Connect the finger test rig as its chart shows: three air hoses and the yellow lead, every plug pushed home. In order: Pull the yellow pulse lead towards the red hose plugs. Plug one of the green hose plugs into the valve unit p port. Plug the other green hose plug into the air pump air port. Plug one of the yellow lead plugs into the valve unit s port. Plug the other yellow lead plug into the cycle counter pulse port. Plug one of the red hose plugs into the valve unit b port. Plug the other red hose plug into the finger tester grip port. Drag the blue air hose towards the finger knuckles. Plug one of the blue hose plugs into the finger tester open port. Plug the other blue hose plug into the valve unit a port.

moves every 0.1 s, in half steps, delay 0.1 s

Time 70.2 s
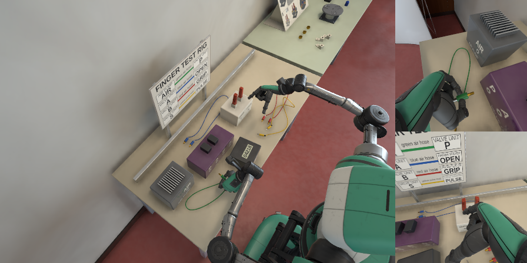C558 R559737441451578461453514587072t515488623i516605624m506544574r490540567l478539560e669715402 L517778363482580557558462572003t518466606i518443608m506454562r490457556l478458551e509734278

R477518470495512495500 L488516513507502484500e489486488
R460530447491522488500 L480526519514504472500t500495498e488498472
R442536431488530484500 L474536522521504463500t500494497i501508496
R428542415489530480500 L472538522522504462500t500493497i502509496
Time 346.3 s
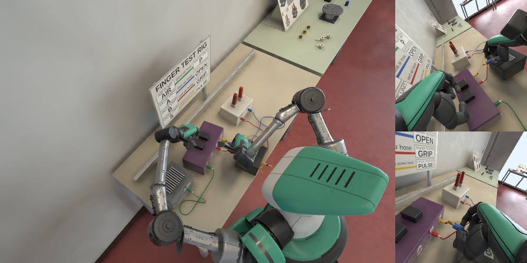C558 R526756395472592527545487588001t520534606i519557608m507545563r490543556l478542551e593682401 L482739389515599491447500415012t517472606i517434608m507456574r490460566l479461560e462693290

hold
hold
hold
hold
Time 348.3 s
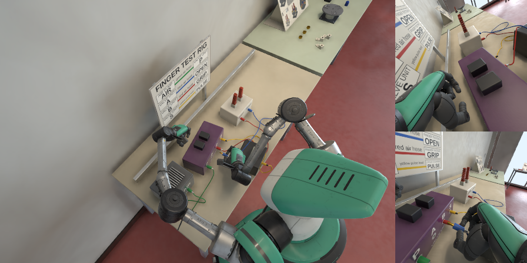C558 R520769389461585536543482589001t519534606i519557608m507545563r490543556l478542551e579688397 L471769410516598492455500411012t517472606i517434608m507456574r490460566l479461560e466709312

R495460503501502494500 L502528500
R489454506504504483500 L504540499498498500500
R481470508509504474500 L504544499
R481516508509504474500 L505544497
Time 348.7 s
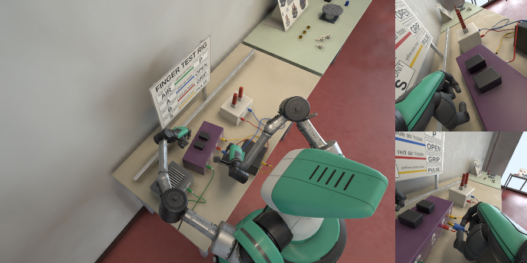C558 R519761390472588539542475587001t519534606i519557608m507545563r490543556l478542551e578685394 L472777410515598492456499410012t517472606i517434608m507456574r490460566l479461560e466712313

R483560508505504478500 L505538497
R485582507505502485500e454564498 L507530496
R487582507504500491500e465586510 L507520496
R491578506503500493500e478594519 L505510497500498500500
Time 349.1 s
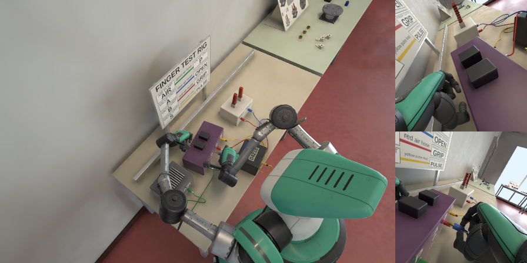C558 R516776391484589543540466585001t519534606i519557608m507545563r490543556l478542551e569697393 L473783410516598492456500410012t517472606i517434608m507456574r490460566l479461560e465715313

R491570506503500495500e485588516
R493554504e495574513
R494540501e501558512
R496518501500500500500e501530506
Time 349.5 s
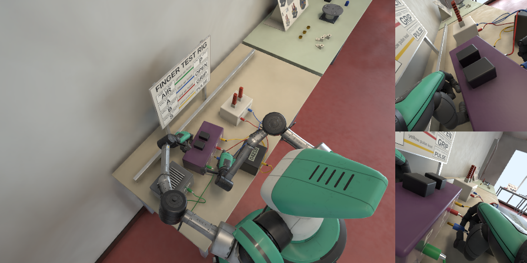C558 R514787392486589544539464585001t518534606i519557608m507545563r490543556l478542551e567710395 L473784409516598492456500410012t517472606i517434608m507456574r490460566l479461560e465714313

R500506500
hold
hold
R495498503500498500500e503508503
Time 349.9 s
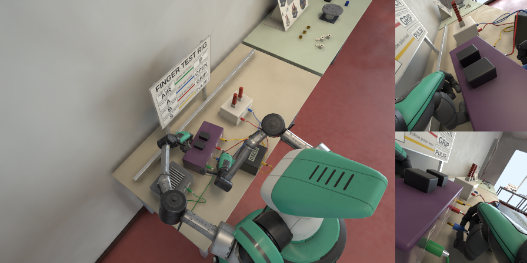C558 R514789392486589544539464585001t519534606i519557608m507545563r490543556l478542551e567714396 L473784409516598492456500410012t517472606i517434608m507456574r490460566l479461560e465714313

R487498507500496500500e503510503
R487498507e503512503
R491498504e503512503
R494498501 L502500500
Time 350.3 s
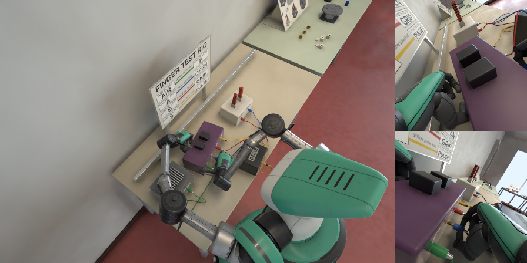C558 R512788394486589543537464586001t518534606i519557608m507545563r490543556l478542551e568717397 L473784409516598492457500410012t517472606i517434608m507456574r490460566l479461560e465714313

R494500501
hold
hold
hold
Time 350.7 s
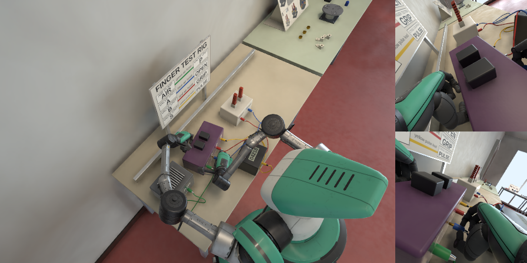C558 R511788394485589543537464586001t518534606i519557608m507545563r490543556l478542551e567717397 L474784409516598492456500410012t517472606i517434608m507456574r490460566l479461560e465714313

R498500500 L502500498
R496502501 L503500497
R494502501e500508500 L505500497
R492500502e503512503 L505498497
R491498504497500503500e508508508 L505500497
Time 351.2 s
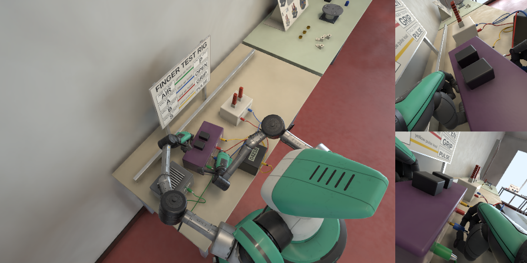C558 R511789394485589543537464586001t518534606i519557608m507545563r490543556l478542551e567718397 L474784409516598492456500410012t517472606i517434608m507456574r490460566l479461560e465714312

R489500506493500504500 L504500499
L502500500
R496500501496500501500 Lt501500500
hold
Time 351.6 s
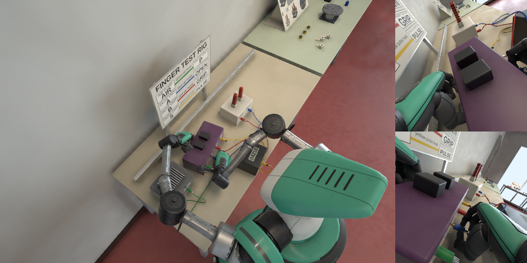C558 R509789394484590540538468587001t518534606i519557608m507545563r490543556l478542551e569719398 L475784409516598492457500410012t516472606i517434608m507456574r490460566l479461560e465714312

L502500500
R496500501t501515493i503485490 Lt502499501i500500499
Rt502522487i505479484 L504500499
R494500501t503523486i505478483 L505500497
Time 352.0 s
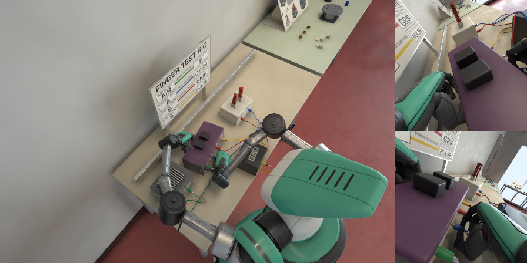C558 R509789394484590540538469587001t518535606i519557608m507545563r490543556l478542551e569719398 L475784409516598492457500410012t516472606i517434608m507456574r490460566l479461560e465714312

R490502502t503524485i505477482 L507500496
R486502501497500503500 L509500496t503500501
R482500502491498506500 Li500501500
R479500505484498510500t504523485i505477484 L511502495t505500501
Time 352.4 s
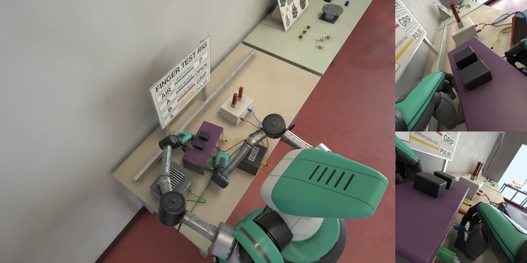C558 R509789394483591538539470587000t516536605i518557608m507545563r490543556l478542551e569719398 L475783408515599492457500410011t515471607i517434608m507456574r490460566l479461560e464714311

R477500505478498511500 L513502495t505500500
R479498505474498512500 L515502495t506500500
R479498507472498514500
R481498506472498514500 L517502494t507501500
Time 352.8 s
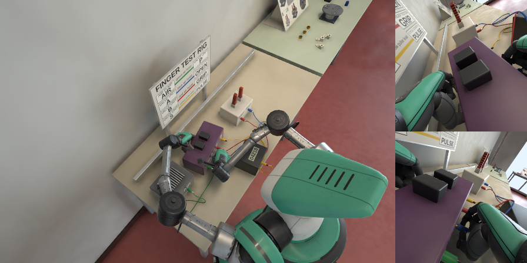C558 R507789394476594524540487591000t513537605i518558608m507545563r490543556l478542551e574719402 L475783408515599493457500410011t515471606i517434608m507456574r490460566l479461560e464713311

R481498506472498514500 Li500502499
R483498506472498514500 Lt508501500
R483496506472498514500
R484496503476498511500 Lt509501500
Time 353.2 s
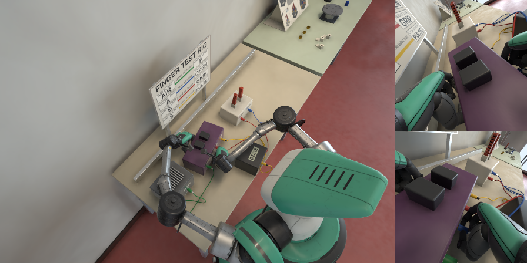C558 R506789394466594503540511591000t512537604i518558608m507545563r490543556l478542551e584720408 L475783408515599493457500410012t515471606i517434608m507456574r490460566l479461560e464713311

R484496503485498507500
Lt510501500
R484498501498500502500
Lt511501500
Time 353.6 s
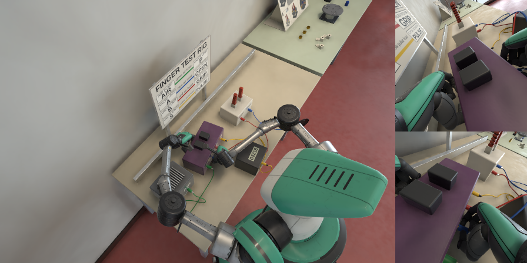C558 R506789394463593497540519590000t512537604i518558608m507545563r490543556l478542551e586720410 L475784408515599493457500410012t515472606i517434608m507456574r490460566l479461560e464713311

hold
Lt512501500
R486496501 Li500502500
R487498499 Lt513501500
R485498497506498499500 L515500495
R485500497511498495500
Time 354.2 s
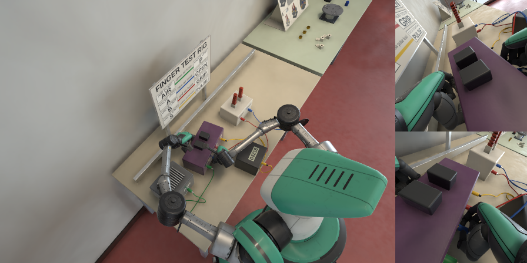C558 R506789394463593498540517590000t512537604i518558608m507545563r490543556l478542551e586720409 L475784408515599492457500410012t516472606i517435608m507456574r490460566l479461560e464713311

R485500497517498492500 Lt513500500
R485500497521498491500
R485500497522498489500 Lt514500500
R485500497524498489500
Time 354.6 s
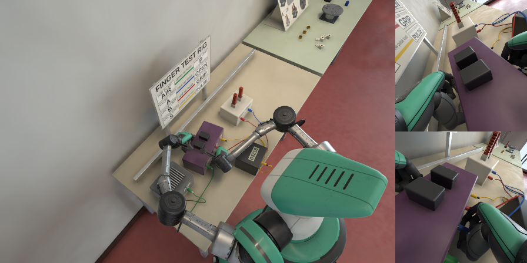C558 R506789394469594509541505591000t513537604i518558608m507545563r490543556l478542551e582719407 L475784408515599492457500410011t516472606i517435608m507456574r490460566l479461560e464713311

R485500497524498489500
R485498497523498491500
R485500499522498489500
R487500499522498489500
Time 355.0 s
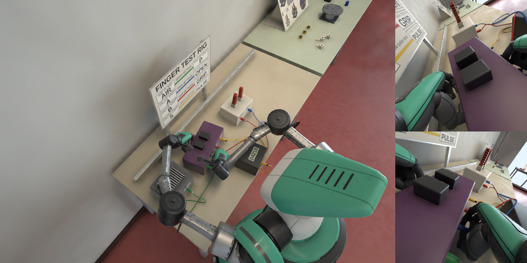C558 R506789395476594526540485590000t513537605i518558608m507545563r490543556l478542551e573718402 L475784409515599492457500410011t516472606i517435608m507456574r490460566l479461560e464714311

R489504496522498489500
R491504496521498491500
hold
R491504498505498497500 Lt514500499
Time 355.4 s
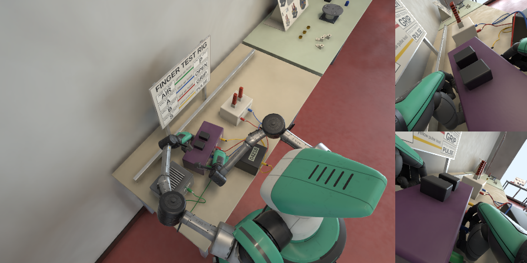C558 R505789395482591537539472588000t514537604i518559609m507545563r490543556l478542551e568719397 L475784408515599492457500410011t516471606i517435608m507456574r490460566l479461560e464714311

hold
Li500500499
R493502497t505517491i504480488 L515500495t514501500
R500502498t502506498i502492497 L512500497
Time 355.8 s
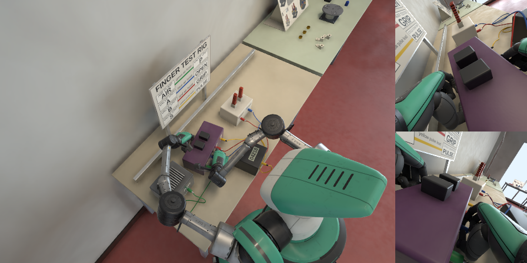C558 R505789395482591538538471588000t514537604i518559609m507545563r490543556l478542551e568719397 L475784408515599492456500410010t517471606i518435607m507456574r490460566l479461560e464714311

R506500499500500500500t500499500i500499500 L506500499t514501500
R506500499i500501500 L506498499t513501500i500499501
Rt499498500i499501499 Lt511502500
Rt500497500i500501499
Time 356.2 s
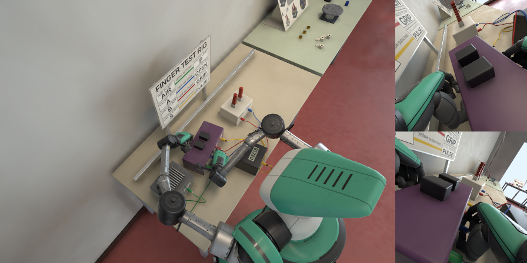C558 R506789395482591538538471588002t514536604i518561609m507545563r490543556l478542551e568718397 L474784409516598492456500410011t522471606i518434608m507456574r490460566l479461560e465714312

R506498499t500494502i499504499m500500502r500499501l500499501 Lt508502501
R507488496t502493503i499504499m500499505r500497503l500500503
R509472494t503496501m500500506r500498506l500499504 Lt507502501
R511452494t503500501i500501500m500500506l501498506e506456501 Lt506502501
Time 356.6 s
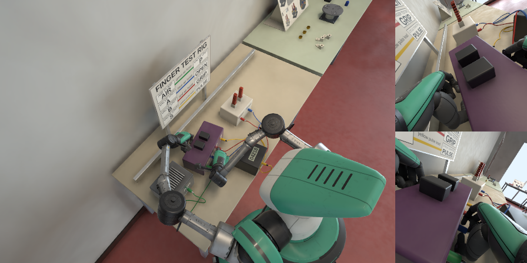C558 R507787395483591538538471588011t516529606i517565608m507544567r490540559l478542554e569717398 L474784409516598492456500410012t522472606i518434608m507456574r490460566l479461560e465714312

R517436492t502501500i500499500m500500506r500500503e510426498 Lt505502501
R530416487499500504500r500500502l500499502e520402496 Lt504502501
R546404484495502507500m500499503r500500502l500500502e538386496 Lt504502501e500496498
R562400484492502510500r500500502e560390503 L515498495t503502501
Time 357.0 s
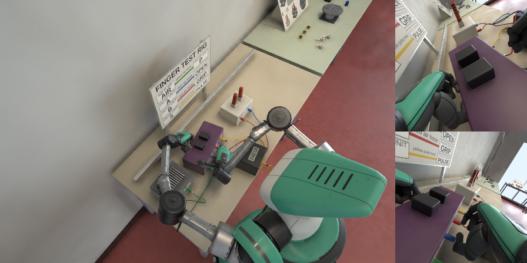C558 R512771393480591537539473588009t517529606i518564608m507544573r490540563l478540558e573699397 L474784409516598492456500410012t520472606i518434608m507456574r490460566l479461560e465714312

R572406484490502512500r500500502e577402508 L521498491
R577414485489504515500r500500502l501499501e587412505 L522500489t504501501
R573420486489504515500r500500502e589416493 L524500489
R559436487490504510500e577428485 L528500488
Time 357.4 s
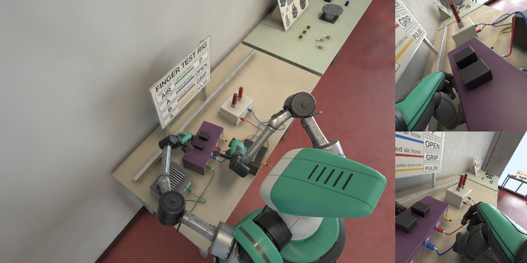C558 R526753390471591531543483589009t518530606i518564608m507543574r490540565l479539560e590679398 L475784408515599492457500410012t516472606i517434608m507456574r490460566l479461560e464713311

R543454489493502506500e555446482 L530500487
R525476492497502503500e530470487 L532502487
R511490495 L532500489
L521500495t508501501i500501499
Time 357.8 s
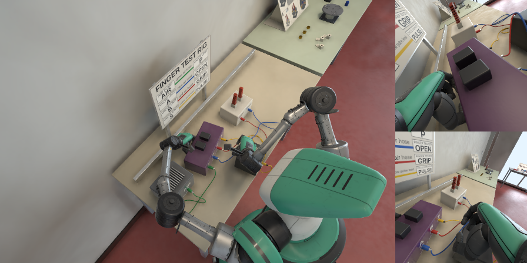C558 R531748389469591528545488589009t518530606i518564608m507543574r490540566l479539560e597672395 L477784407516598493458500409012t516472606i517434608m507456574r490460566l479461560e464712309

L511494502
L505470503
L505442503
L505408497t507498499
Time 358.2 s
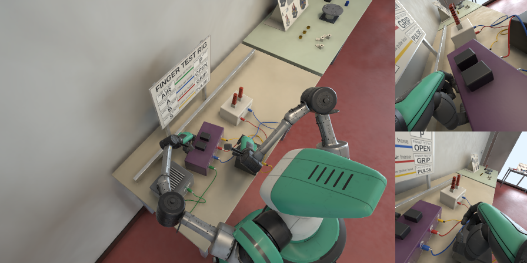C558 R531748389469591528545488588009t518530606i518564608m507543574r490540566l479539560e598672395 L477779408516598492456500410014t518474608i518435607m507456574r490460566l479461560e464710310

L509394486t506498498
L513390466t504497498
L511402448500500500500t496499499
L512414434t494499500i500500501
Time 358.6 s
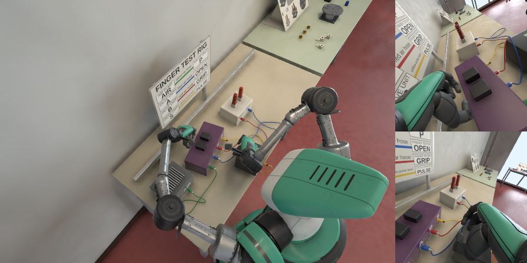C558 R531747389469591528545488589009t518530606i518564608m507543574r490540566l479539560e598672395 L479758402515599492457500410011t523472607i518435607m507456574r490460566l479461560e463700301

L512422426t495500500
L513428421
L514430425e499472429
L511444440
